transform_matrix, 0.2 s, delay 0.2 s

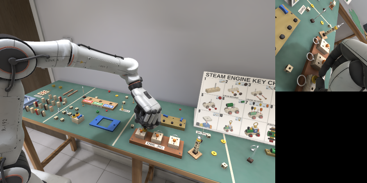R 411 -376 62, -24 11 -97, -30 -95 -4, 0, tips 25 51 156, 26 78 158, 9 64 89, -14 61 79, -31 59 72. Camera -124 -455 530, 87 19 -45, 23 -97 2
matrix: 0.923 -0.302 -0.236 0.411 -0.283 -0.952 0.113 -0.376 -0.259 -0.037 -0.965 0.062; gripper: 0.000; thumb: 0.025 0.051 0.156; index: 0.026 0.078 0.158; middle: 0.009 0.064 0.089; ring: -0.014 0.061 0.079; little: -0.031 0.059 0.072

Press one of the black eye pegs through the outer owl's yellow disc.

matrix: 0.923 -0.302 -0.237 0.410 -0.283 -0.953 0.113 -0.376 -0.260 -0.037 -0.965 0.056; thumb: 0.029 0.077 0.141; index: 0.031 0.054 0.142; middle: 0.009 0.063 0.089; little: -0.031 0.060 0.072
